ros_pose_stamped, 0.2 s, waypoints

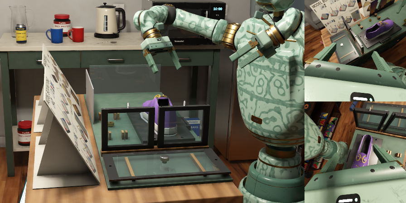R 480 -163 249, -9 63 -77, 99 13 -1, 104. L 422 159 333, 60 -50 -63, -79 -51 -35, 110. Base. Camera 1467 1300 647, -51 -81 -29, -85 53 3
right_pose: {position: {x: 0.4803, y: -0.1631, z: 0.2492}, orientation: {x: -0.620, y: -0.707, z: -0.222, w: 0.258}}
right_gripper: {position: 0.1040}
left_pose: {position: {x: 0.4218, y: 0.1594, z: 0.3326}, orientation: {x: 0.756, y: -0.491, z: 0.429, w: 0.050}}
left_gripper: {position: 0.1100}
base: {forward: 0.0000, left: 0.0000, turn_left: 0.000}

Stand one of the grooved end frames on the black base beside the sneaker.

right_pose: {position: {x: 0.4883, y: -0.1504, z: 0.2492}, orientation: {x: -0.667, y: -0.672, z: -0.193, w: 0.255}}
right_gripper: {position: 0.0640}
left_pose: {position: {x: 0.4206, y: 0.1584, z: 0.3330}, orientation: {x: 0.756, y: -0.492, z: 0.429, w: 0.049}}
